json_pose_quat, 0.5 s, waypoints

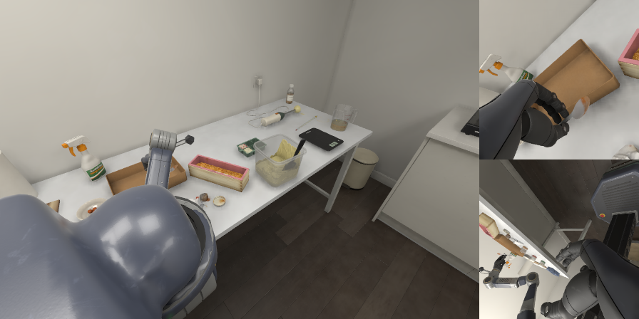R 450 -132 172, -40 85 34, -14 31 -94, 71, tips 15 4 125, 23 90 126, 6 90 125, -10 40 66, -21 39 59. L 213 720 144, -9 0 -100, 5 -100 0, 4, tips 15 -36 124, 24 -55 125, 7 -54 125, -10 -41 60, -22 -40 55. Camera 86 69 677, 49 62 -61, 79 -62 0
{"right": {"position": [0.450, -0.132, 0.172], "rotation": [0.800, -0.560, -0.124, 0.176], "gripper": 0.071, "thumb": [0.015, 0.004, 0.125], "index": [0.023, 0.090, 0.126], "middle": [0.006, 0.090, 0.125], "ring": [-0.010, 0.040, 0.066], "little": [-0.021, 0.039, 0.059]}, "left": {"position": [0.213, 0.720, 0.144], "rotation": [0.000, -0.999, -0.026, 0.043], "gripper": 0.004, "thumb": [0.015, -0.036, 0.124], "index": [0.024, -0.055, 0.125], "middle": [0.007, -0.054, 0.125], "ring": [-0.010, -0.041, 0.060], "little": [-0.022, -0.040, 0.055]}}

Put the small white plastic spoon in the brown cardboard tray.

{"right": {"thumb": [0.015, 0.004, 0.124], "index": [0.023, 0.090, 0.125]}, "left": {"position": [0.147, 0.819, 0.119], "rotation": [0.006, -0.997, 0.044, 0.064], "gripper": 0.000, "thumb": [0.017, -0.040, 0.123], "index": [0.023, -0.052, 0.124], "middle": [0.006, -0.053, 0.125]}}
